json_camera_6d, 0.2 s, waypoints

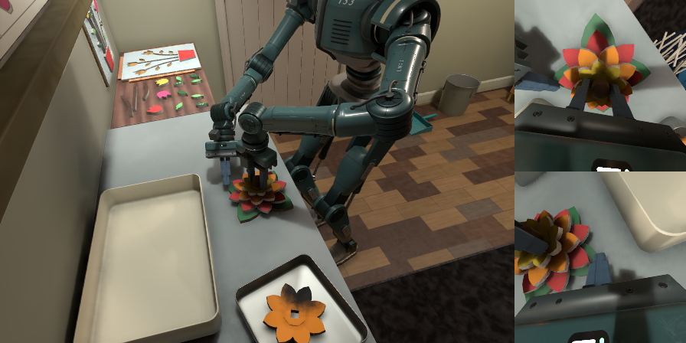R -94 30 969, 6 100 -2, -100 6 0, 0. L 1 24 907, 4 73 68, 71 46 -53, 38. Base. Camera 702, -5 -73 -68
{"right": {"position": [-0.094, 0.030, 0.969], "rotation": [0.004, -0.016, -1.000, -0.998, 0.057, -0.005], "gripper": 0.000}, "left": {"position": [0.001, 0.024, 0.907], "rotation": [0.701, -0.507, 0.501, 0.712, 0.456, -0.535], "gripper": 0.038}, "base": [0.000, 0.000, 0.000]}

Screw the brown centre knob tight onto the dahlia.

{"right": {"position": [-0.093, 0.033, 0.973], "rotation": [0.003, -0.006, -1.000, -0.998, 0.061, -0.003], "gripper": 0.000}, "left": {"position": [0.000, 0.025, 0.906], "rotation": [0.285, -0.660, 0.695, 0.957, 0.164, -0.237], "gripper": 0.038}, "base": [0.000, 0.000, 0.000]}
